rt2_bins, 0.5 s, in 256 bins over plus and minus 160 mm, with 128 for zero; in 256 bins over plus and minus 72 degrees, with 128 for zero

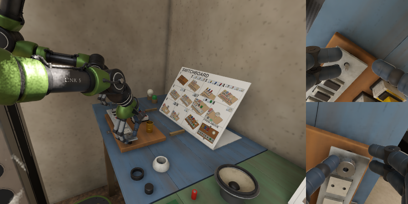R 267 -122 886, 0 0 -100, -94 -35 0, 36, tips 0 -31 147, 12 23 146, -12 22 146. L 302 208 891, 0 0 -100, 90 44 0, 34, tips 0 26 130, 12 -25 130, -12 -25 131. Base. Camera 73 -599 1226, 49 79 -36, 85 -52 3

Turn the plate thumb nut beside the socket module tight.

0 109 150 128 128 128 128 202 128 133 127 128 128 128 128 128 128 127 127 128 128 128 128 186 128 128 128 128 128 128 128 128 128 128 128 128
